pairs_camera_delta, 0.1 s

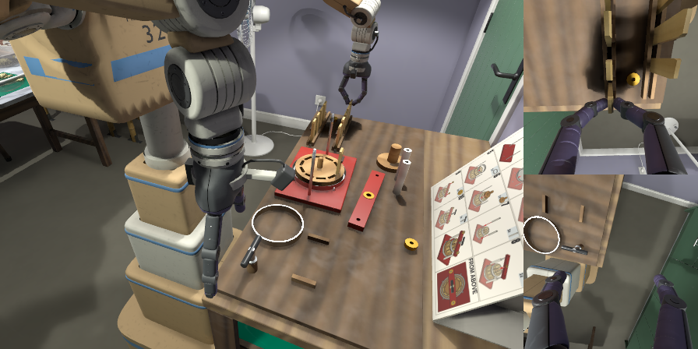R -49 94 442, 0 79 61, -19 60 -78, 126, tips 0 -75 146, 0 74 147. L 326 -268 1139, -1 79 61, -93 -23 29, 4, tips 0 11 146, 0 -10 147. Base. Camera 1394, 0 -79 -61

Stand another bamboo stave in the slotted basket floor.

R: position x=+0 y=+0 z=+0 thumb thumb_x=+0 thumb_y=+0 thumb_z=+0 | L: position x=+0 y=+0 z=+0 grip=-4 thumb thumb_x=+0 thumb_y=-18 thumb_z=-10 index index_x=+0 index_y=+28 index_z=-17 | base forward=+0 left=+0 turn_left=+0.0
